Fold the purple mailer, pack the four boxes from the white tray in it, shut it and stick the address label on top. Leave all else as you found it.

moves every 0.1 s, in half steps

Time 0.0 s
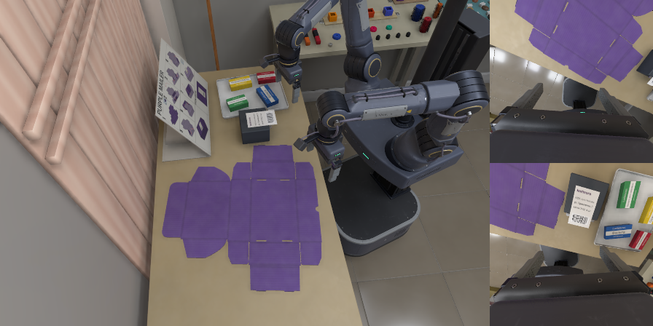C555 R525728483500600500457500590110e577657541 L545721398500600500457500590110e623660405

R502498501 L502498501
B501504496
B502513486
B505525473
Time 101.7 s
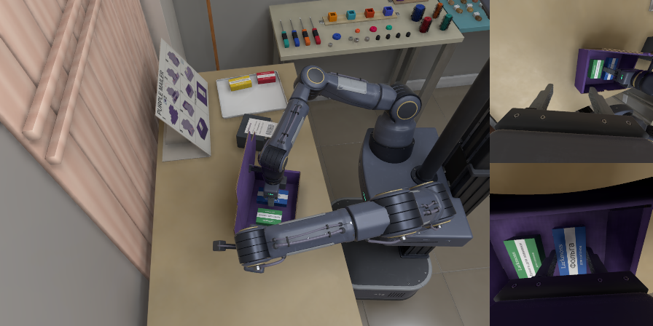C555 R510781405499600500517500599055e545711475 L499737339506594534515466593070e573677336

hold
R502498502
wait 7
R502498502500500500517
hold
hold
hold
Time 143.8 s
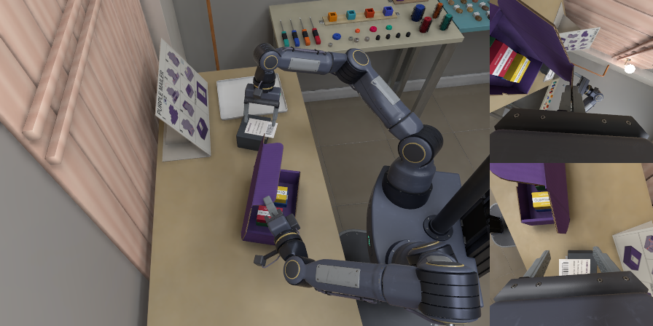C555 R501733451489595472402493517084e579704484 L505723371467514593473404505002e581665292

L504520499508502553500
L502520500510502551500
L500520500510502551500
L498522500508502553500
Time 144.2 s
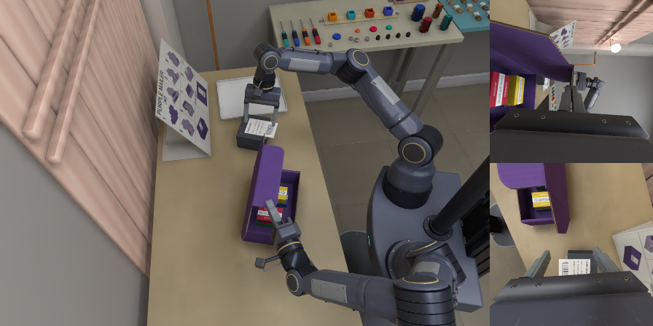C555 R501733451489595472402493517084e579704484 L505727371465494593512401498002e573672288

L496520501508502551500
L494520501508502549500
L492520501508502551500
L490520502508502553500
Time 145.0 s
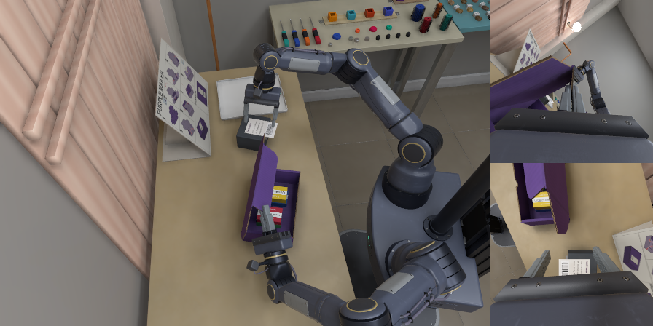C555 R501733451489595472402493517084e579703484 L502734372480464591571430488002e552696283

hold
L502498500500500500500
hold
hold
hold
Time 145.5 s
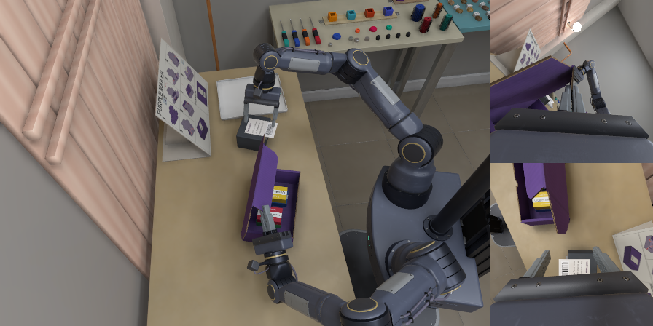C555 R501733451489595472402493517084e579703484 L502734371480464591570430488002e552696283

L502498500
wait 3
R502500498 L502498500500500500540
R494502489499500494500 L502498500500500500540
R487504482498500490500 L502498500500500500540
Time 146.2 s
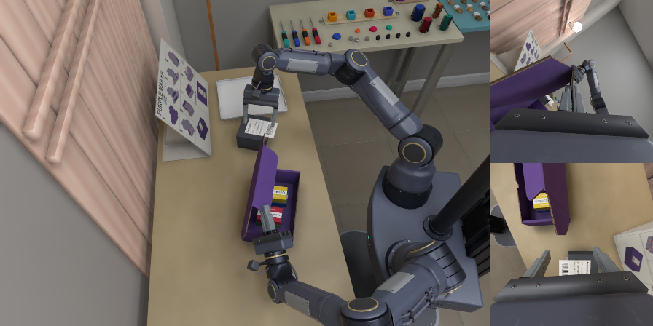C555 R500734450490595472402495517084e578704483 L503734371480464591570429488002e552695283

R490502485 L504492499499500496540
L508484499498500490540
L514478498498502488540
R502498502500500500500 L511474492496502485540
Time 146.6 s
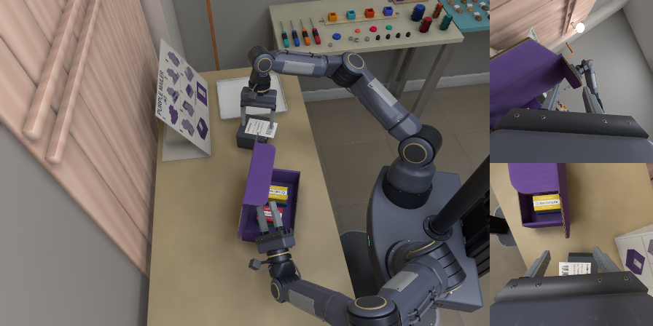C555 R499734448493596471401498517084e575704480 L504730371478467592564424488052e555692283

R502500500 L500470464494500477540
L489470433491500469529
L487476419479510481500
L490486423464520500500
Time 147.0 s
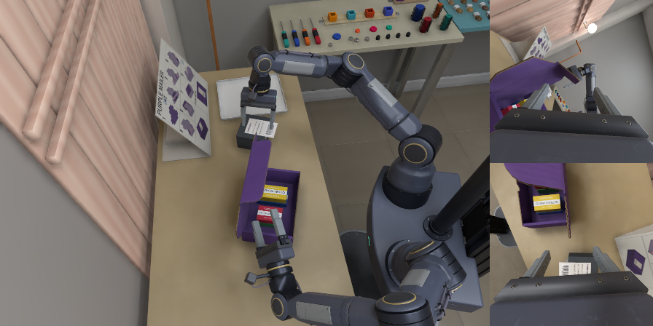C555 R499734448493596471401498517084e575704480 L502725358478482596552415496088e566681282

L494498438458526517500
L498504452456528527500
R502498500 L502508461456530531500
L502508463457530533500
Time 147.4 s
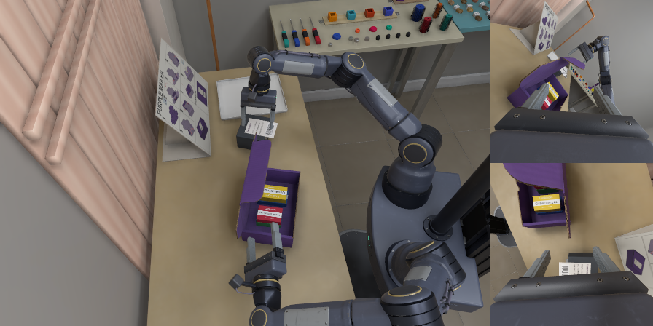C555 R499734448493596471401498517084e575704480 L501726347499512599568427510088e569677284

L501508465457530533500
L499508468455530533500
L496510474456528531500
L491510479458528531500
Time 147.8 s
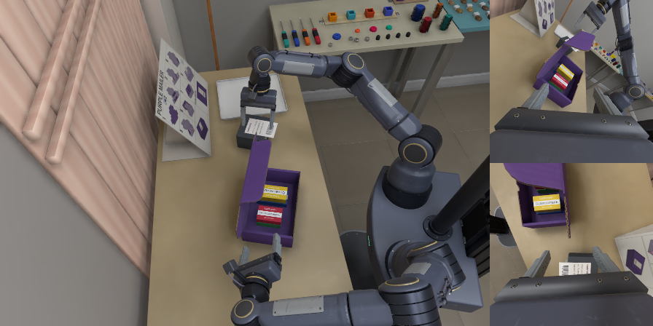C555 R499734448493596471401498517084e575704480 L500728341512544589585450514088e567676288

L482510487456530531500
L473510494455530533500
L464510506457530533500
L459510512458530531500
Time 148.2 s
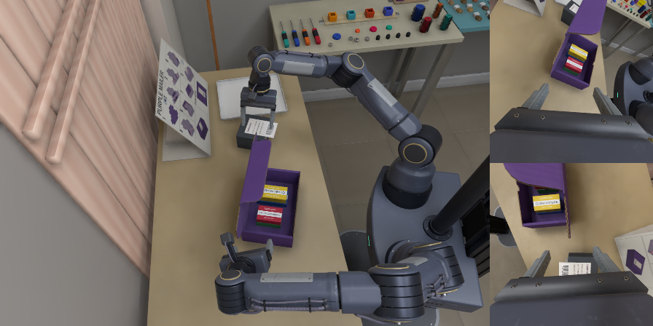C555 R499734448493596471401498517084e575704480 L493731340516573566597475505088e563676295

L454512515457530533500
L454512515457528533500
L456510515457528533500
L457510513458528531500
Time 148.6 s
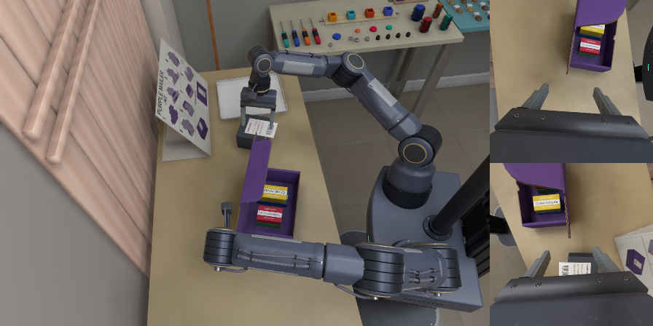C555 R499734448493596471401498517084e575704480 L483733343507593537599497488088e557676305

L473506508473518520500
hold
hold
hold
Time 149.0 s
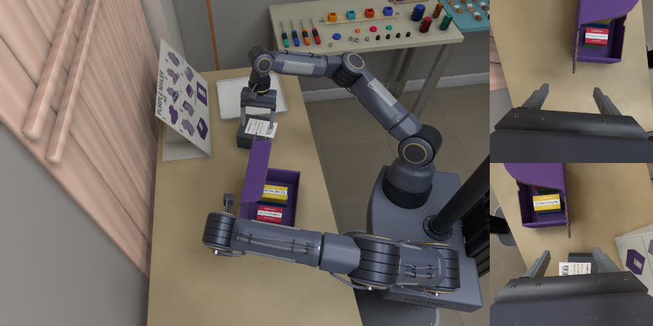C555 R499734448493596471401498517084e575704480 L481734344503596529598502482088e556676310

hold
Le494508491
Le491514479
Le490518473
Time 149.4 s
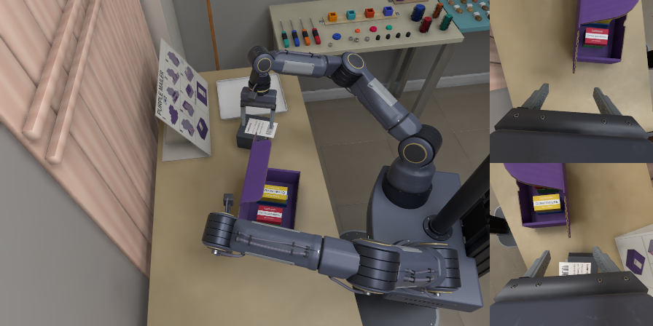C555 R499734448493596471401498517084e575704480 L481734344503596529598502483088e555677308

Le488520474
Le488522476
Le488524476
Le486526476
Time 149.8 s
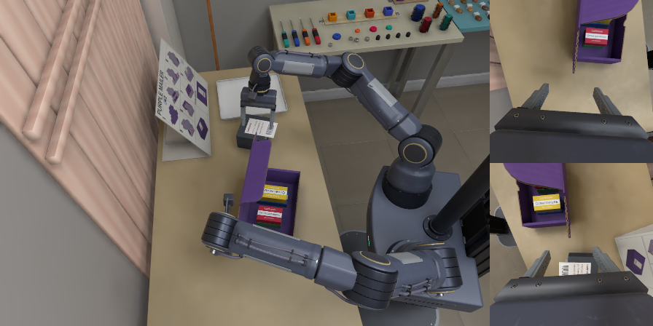C555 R499734448493596471401498517084e575704480 L481734344503596529598502483088e553681302

Le486528476
Le484528478
Le487526482
hold
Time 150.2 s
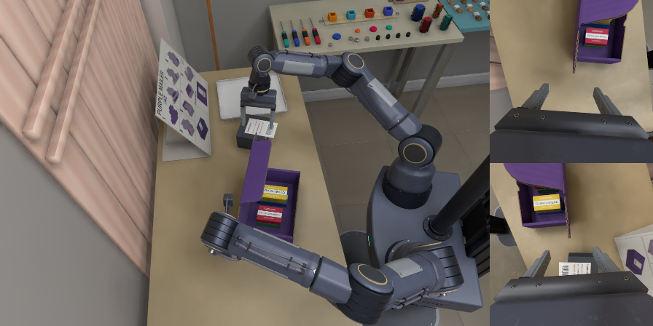C555 R499734448493596471401498517084e575704480 L481734344503596529598502483088e551686297

hold
hold
R499504480500500500460 L507504519500500500460
R495510458500500502460 L512510541500500502460
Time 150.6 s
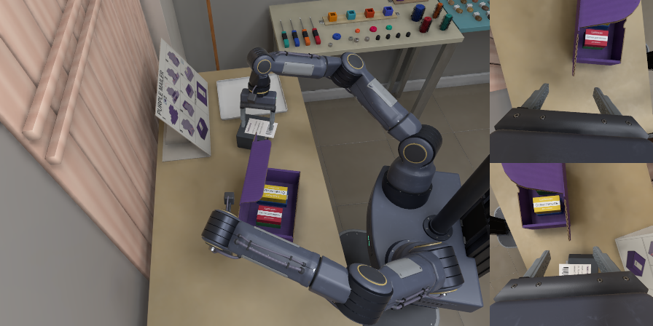C555 R498735445493596471401498517084e575704480 L481735347503596529598502483088e551687297

R494512448500500502460 L514514550500500502460
R497510452500500502460 L513512546500498502500
R499506468500500502460 L509506529
R500502490500500502460 L504500510500500502460
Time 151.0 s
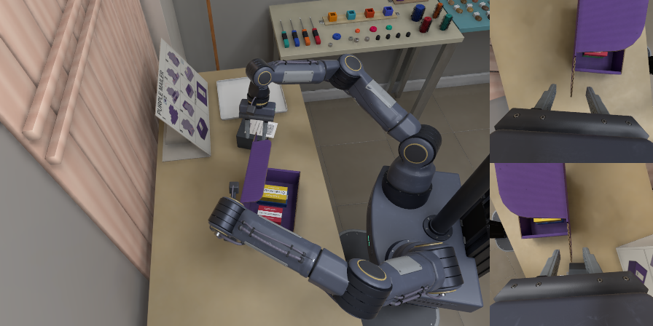C555 R497737437492596472402497517044e573704478 L483737355502596529599503483051e551686299

R502498500500500500460 L502498500500500500460
R502498502500500500461 L502498500500500500460
L502498500502500500460
R504498499500502500500 L506498499502498500460
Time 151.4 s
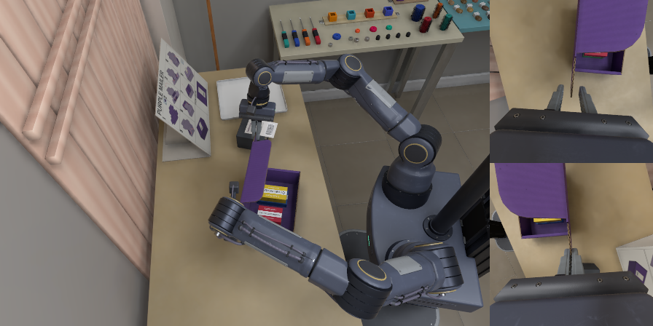C555 R497737438492596472402497517002e573704478 L483737355502595530599503484023e551686299

R514498496498520502500e515500516 L514500498500480502470
R523498492499540504500e537492531 L522500499501460504500
R527500490499550506500e541484530 L530498499503450504500
R526500488497554505500 L529498502505448503500
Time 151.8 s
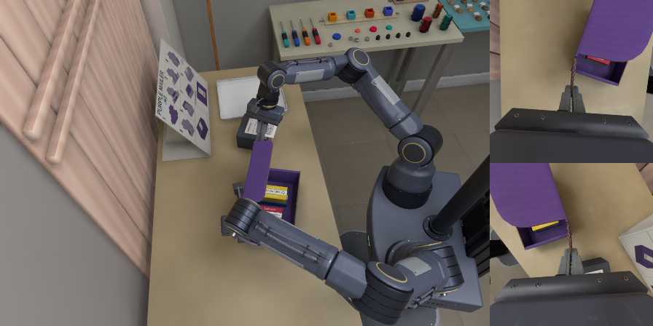C555 R501737436482595475410495544002e579702483 L488737354491595530599505512002e558680295

R524500486496552503500 L527498504505448503500
R524500484496552503500 L527498506505448503500
R522500482497552505500 L526498508504448501500
R521500480497552505500e526470498 L526498510504448501500
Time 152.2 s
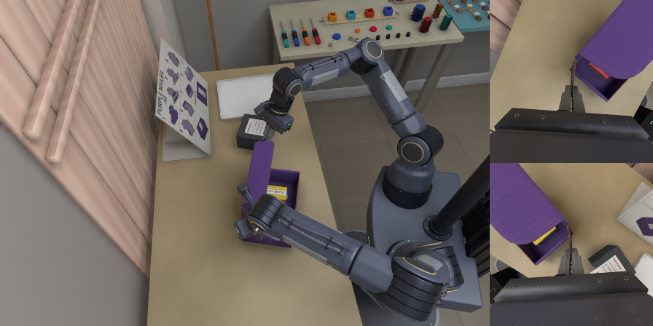C555 R506738433470594482434494575002e588695485 L493738356478594527587506548002e568672295

R519500479496550503500 L524500512505448503500
R517500477496550503500 L525500514505448503500
R517500477496550503500 L521500517506450501500
R514502475494550503500e506468477 L519500517506450501500
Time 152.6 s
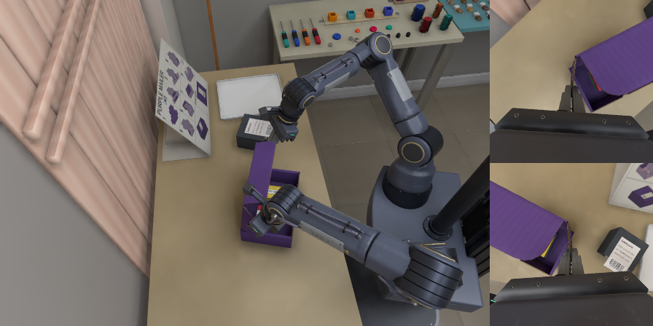C555 R509738429463593492467495594002e592687482 L497739359468593520563505578002e575666299

R512502474495550505500e498474476 L517500518507450503500
R510500474495550505500 L517500520507450503500
R506500475495550505500 L515498520507448503500
R504502473495548505500 L513500520509450503500
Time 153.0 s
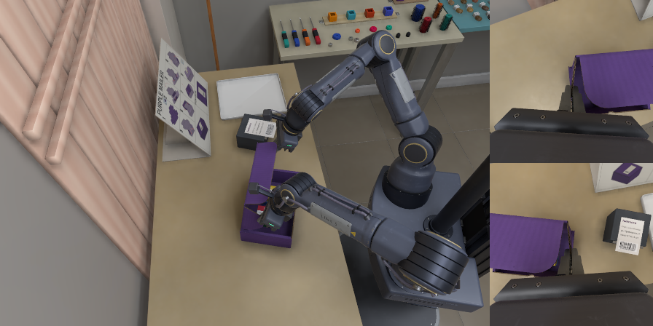C555 R510739424459591503504498600002e592681476 L501739363460591510530502596002e577663304

R506504475495546509500 L513502520509454507500e497496521
R511508480496536515500 L517506516508462513500
R524518486500518528500e525480494 L525516504508480527500
R535528492507502541500e545474501 L533526493507498541500
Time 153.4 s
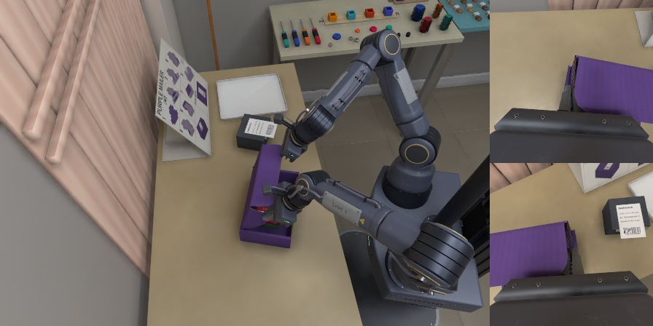C555 R513742420446584512525502597002e593676471 L504742366445583507509498600002e580661307

R538534496509496543500 L537530488505504544500
R532534499508496537500 L531530491504504536500
R526534500507498531500 L523532494503502530500
R524536498507500533500 L521534495505500532500
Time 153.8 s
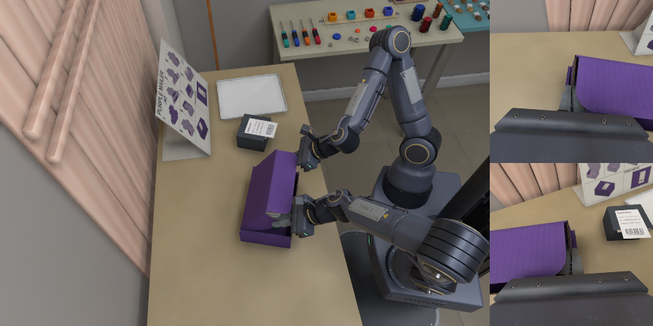C555 R519749419424564514521503598002e598673470 L510749364423563511513498599002e585658308

R522536499507502533500 L521534495505498532500
R518530497504500528500 L518528499506500527500
R512516498502500514500 L510514500504500514500e473508520
hold
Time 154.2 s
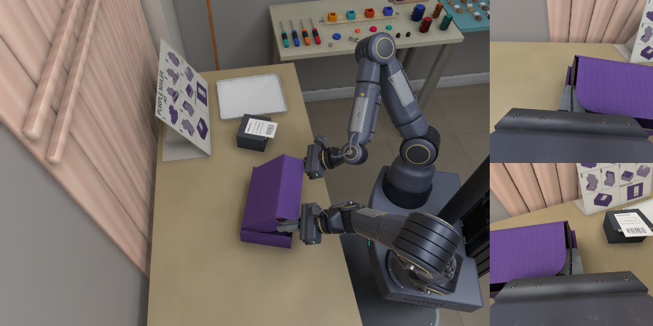C555 R522753419415549516520503598002e589678470 L513754364414549513513496599002e577661313

hold
hold
L500498502500500500538
hold
hold
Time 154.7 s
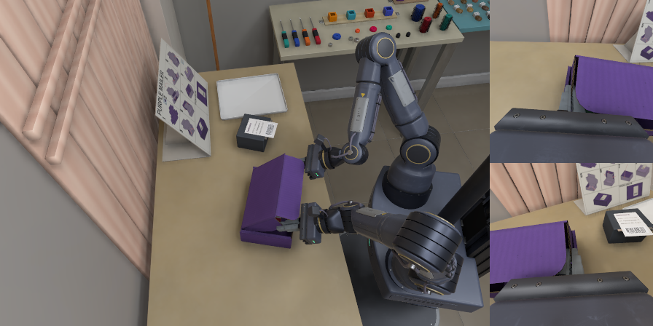C555 R522753419415550516520503598002e589678470 L513754364414549513513496599006e577661313

hold
hold
hold
hold
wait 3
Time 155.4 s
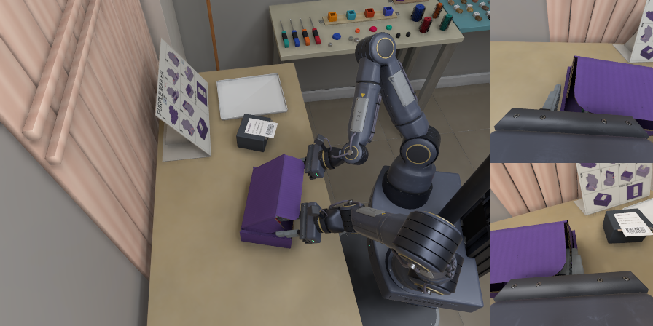C555 R522753419415549516520503598002e589678470 L513754364414550513513496599040e577661313

L511494494498502498500
L530484485495506493500
L536476470492506487500
L523476454490504477500
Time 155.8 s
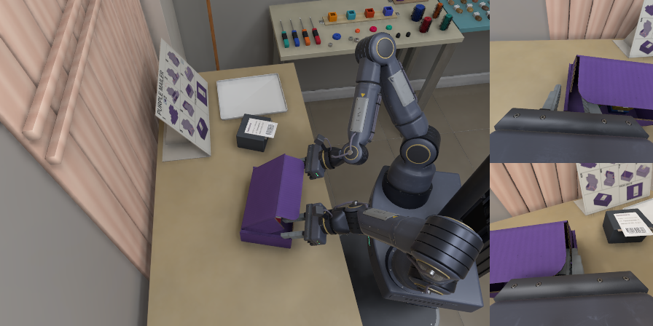C555 R522753419415549516520503598002e589678470 L517751361417554513516499599040e586658308

L505478443493502471500
L496476446495500470500
L495476466496500472500
L496474485496500472500
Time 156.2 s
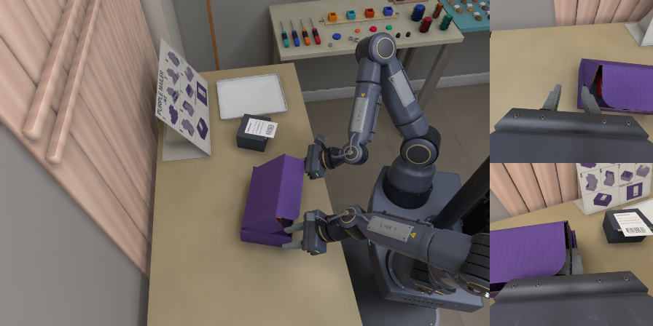C555 R522753419415549516520503598002e589678470 L517747351428569512516500599040e601657300

L497474492496502474500
L497474492494502473500
L494466491492500463500
L493456495490500451500
